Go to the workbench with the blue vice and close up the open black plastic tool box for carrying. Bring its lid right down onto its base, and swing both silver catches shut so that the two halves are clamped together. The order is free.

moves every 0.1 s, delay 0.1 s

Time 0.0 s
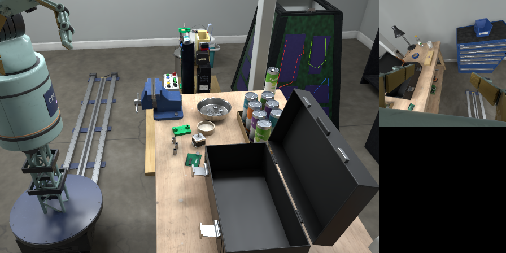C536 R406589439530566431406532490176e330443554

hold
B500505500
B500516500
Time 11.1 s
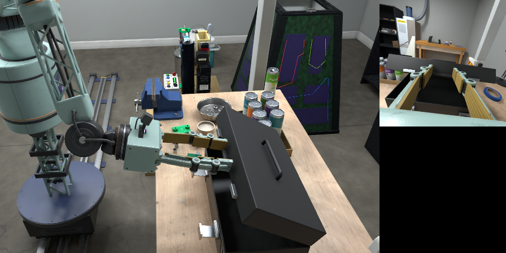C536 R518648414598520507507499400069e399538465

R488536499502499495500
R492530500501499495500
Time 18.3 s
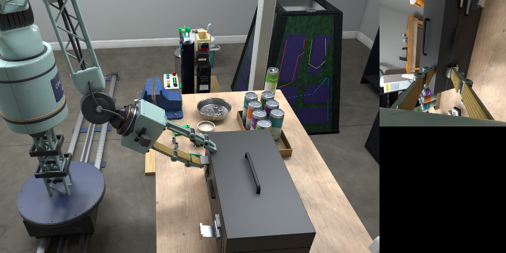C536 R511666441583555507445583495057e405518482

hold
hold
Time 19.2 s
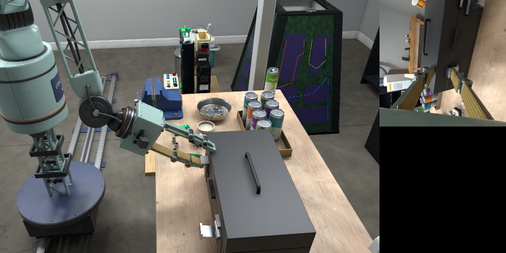C536 R510667441585553507447585496056e404519481

hold
hold
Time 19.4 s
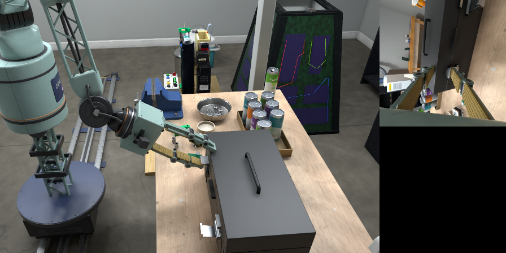C536 R510667441584553507447585496072e405519481

hold
R499500500500500500540
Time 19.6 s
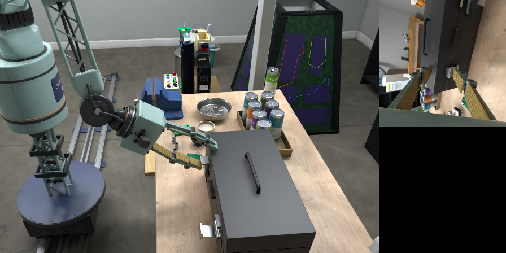C536 R511667441584554507446584496073e405518481

R497499496500500502540
R495497491499500504540
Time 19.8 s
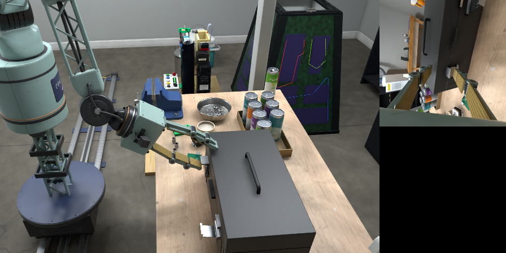C536 R510667441584554507446584496089e404518482

R492493480499500504540
R489491469500500502540
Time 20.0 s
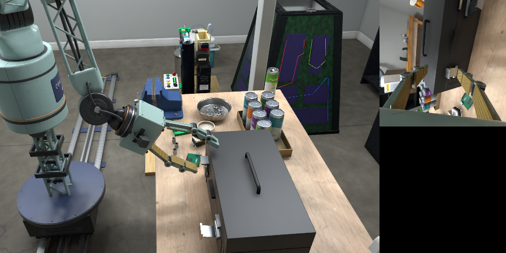C536 R509665438582557507444582495117e402517481

R488493459
R490496454
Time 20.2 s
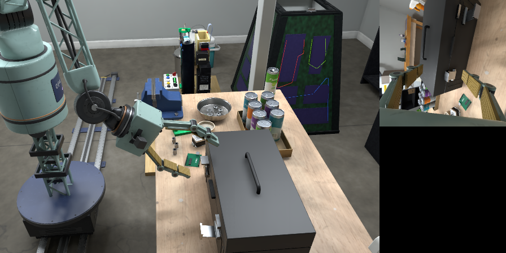C536 R506663431581558507443582495146e399518478

R494499452
R496500450
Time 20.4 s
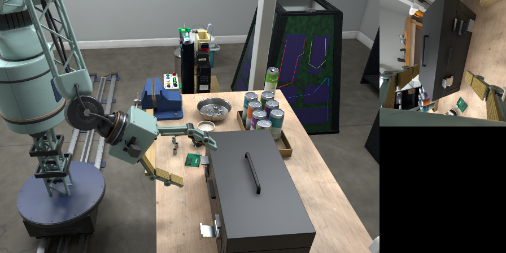C536 R504663421581558508442582495150e396522473

R498503450
R502505451499502499500
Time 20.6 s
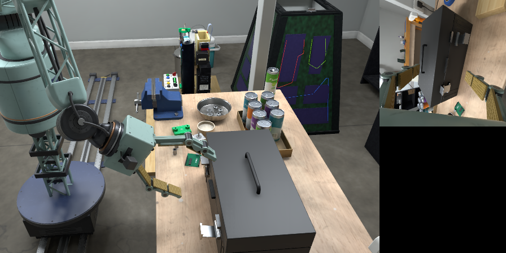C536 R504663410581558509442581495150e395527469

R507509453
R512513454
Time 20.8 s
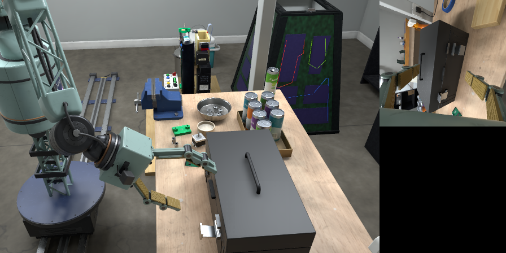C536 R504664399581558509442581495150e394534464

R520517464
R527520478
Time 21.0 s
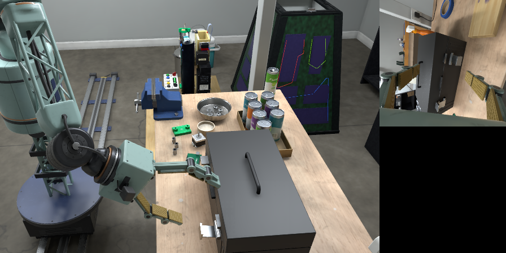C536 R507668390581559509442581495150e395544460

R528518491
R524513498
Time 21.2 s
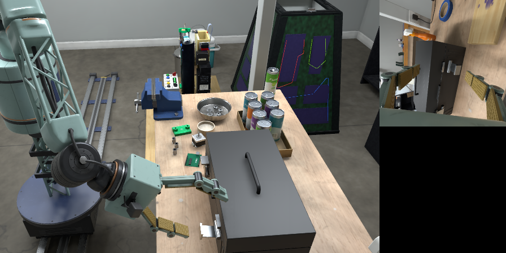C536 R512672386581559509442581495150e399551459

R516501502
R510491502499502499475
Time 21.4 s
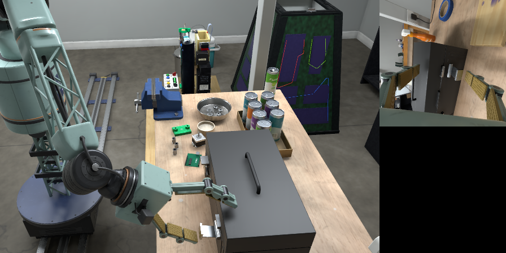C536 R517674386581558508442581495150e401552459

R504486501
R501488501499501499460
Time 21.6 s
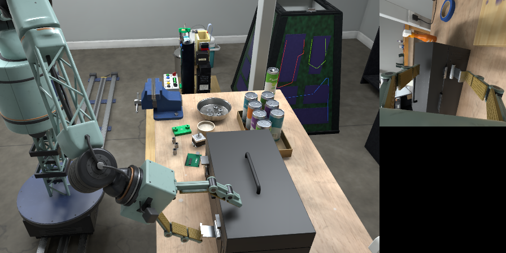C536 R518672386581558507442582496147e401550460

R498490501500500499460
R495494501500500500460
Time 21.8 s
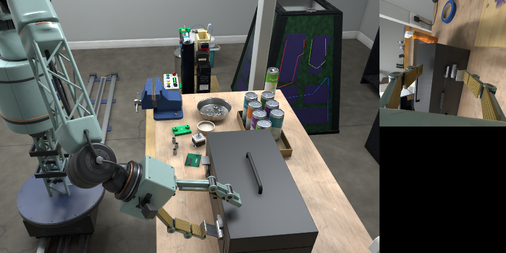C536 R518669386582558506443582495118e400548461

R493496500500500500464
R493497500
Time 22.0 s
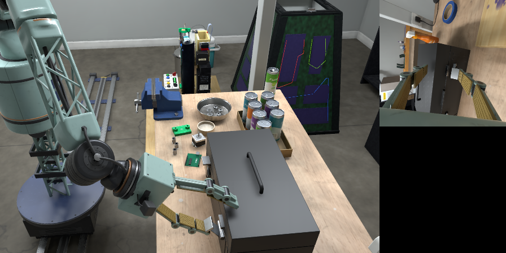C536 R516668386581558506442582495089e400547461

R495498499
hold
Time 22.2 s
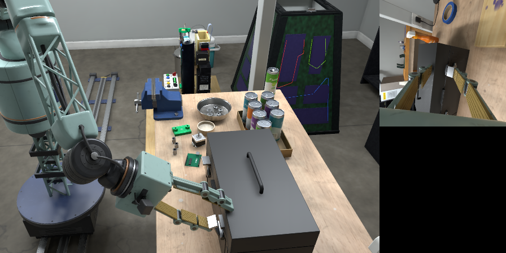C536 R515667386582558506443582495075e399546461

R500500500
R500500500500500500467
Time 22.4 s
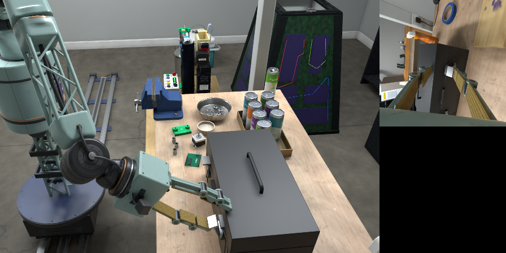C536 R515667386582558506443582495075e399546461

hold
hold
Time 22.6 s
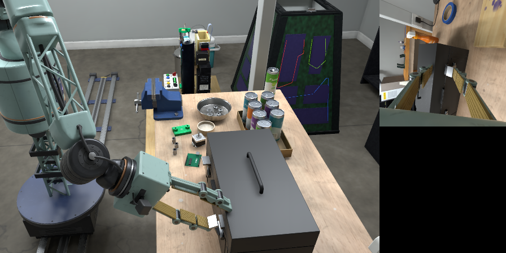C536 R515667386582557506443582495063e399546461

hold
hold
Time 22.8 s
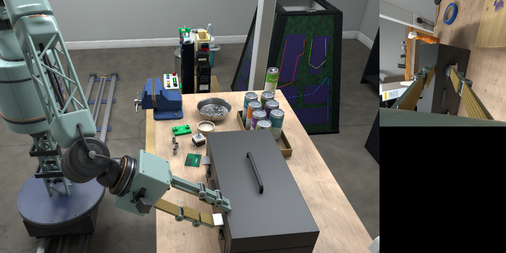C536 R515666386582556506444583495054e399546461

hold
R500500500500500500500
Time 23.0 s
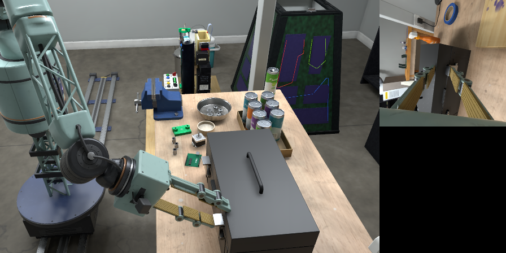C536 R515666386583556506444583495054e399546461

hold
hold
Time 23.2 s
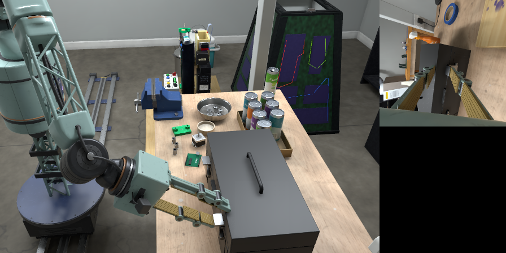C536 R515666386583555506445584495053e398546460

R500500499
R500500500500500500500
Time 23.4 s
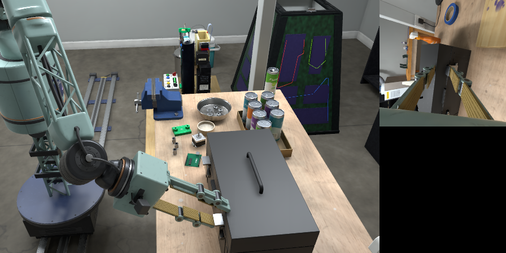C536 R515666386583555506445584495053e398546460

hold
hold
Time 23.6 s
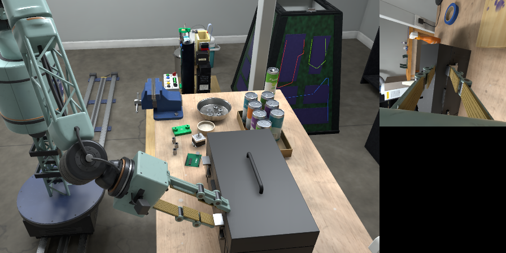C536 R515666386584554506446584495053e398546460

hold
R501500500500500501520
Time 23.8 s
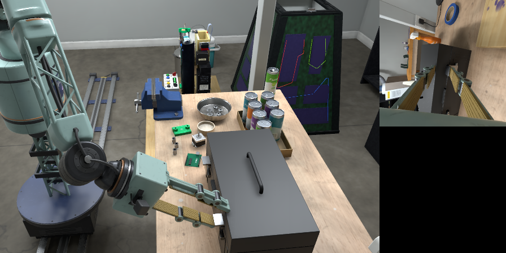C536 R515666386584554506446584495053e398546460

hold
hold
hold
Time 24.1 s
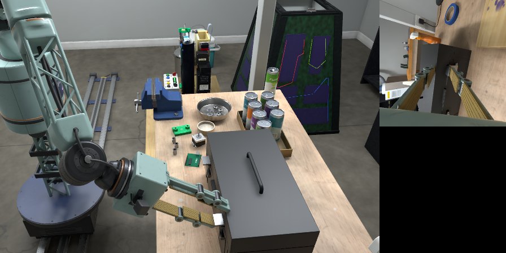C536 R515666386584554506446584495061e398546460

hold
R499500500
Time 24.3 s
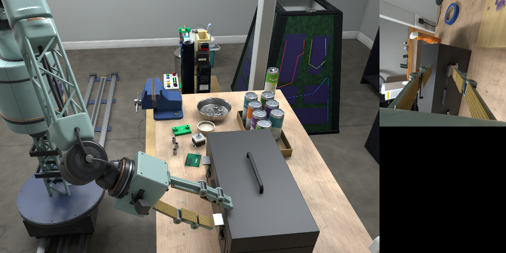C536 R515666386584555506446584495073e398546460

R499500500500500501540
R495499499500500502540
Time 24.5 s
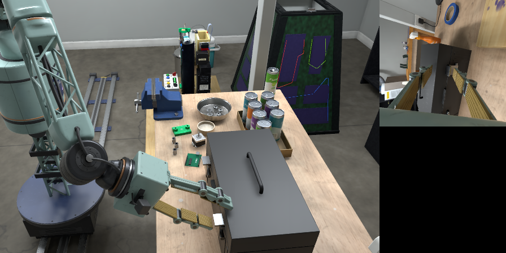C536 R515666386583555506445584495076e398546461

R489496499500500503540
R481487498500500502534
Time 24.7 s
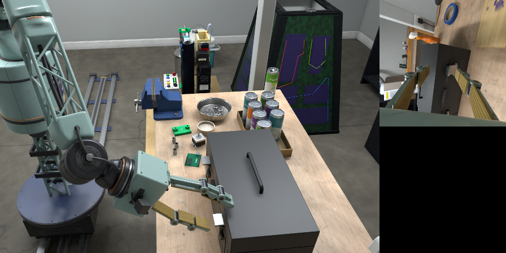C536 R514666386583556506444583495103e397544461

R475477498
R469468497
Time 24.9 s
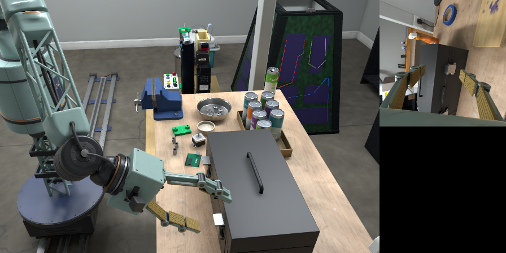C536 R509662385582557506443582496130e394539461

R467463497
R470464497
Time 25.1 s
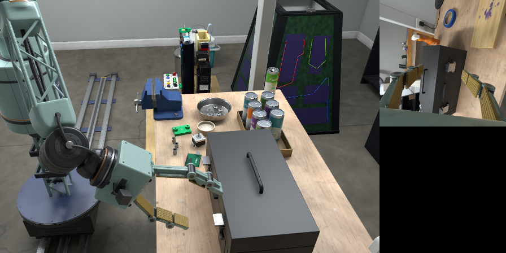C536 R502655385582557505444582496130e389532463

R476470498
R484479498
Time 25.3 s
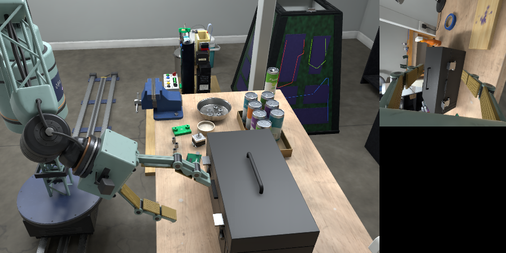C536 R496648384582557505443582496130e385526464

R490486499
hold
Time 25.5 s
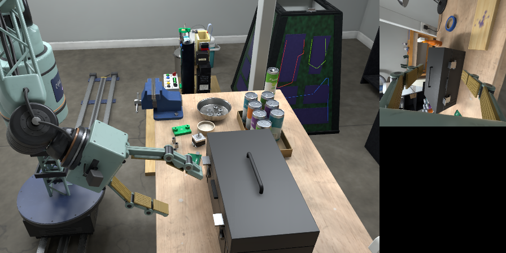C536 R493643384582557505443582496130e383524464

R500499500
hold
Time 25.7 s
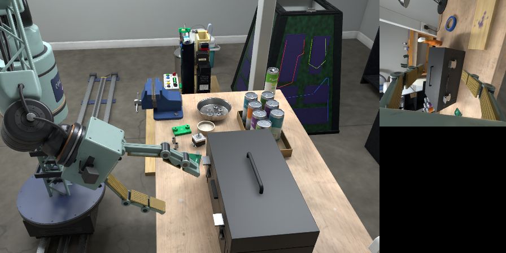C536 R493643384582557506443582495130e383524464

hold
hold
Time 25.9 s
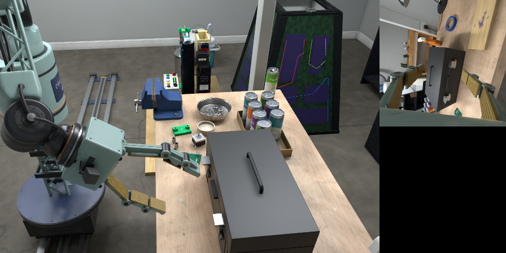C536 R493643384582557506443582495130e383524464

hold
hold
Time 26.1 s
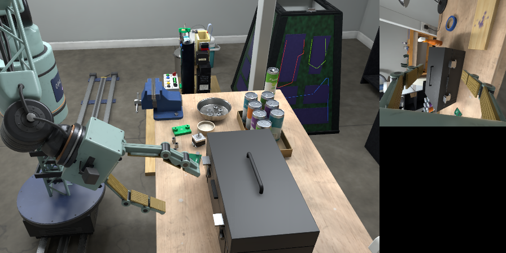C536 R493643384582557506443582495130e383524464

hold
hold
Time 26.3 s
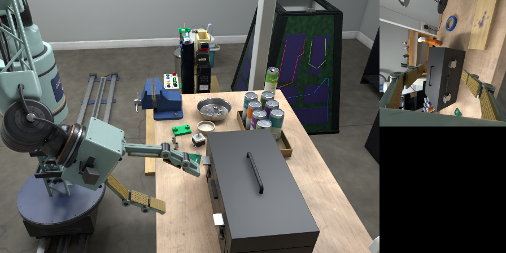C536 R493643384582557506443582495130e383524464

hold
hold
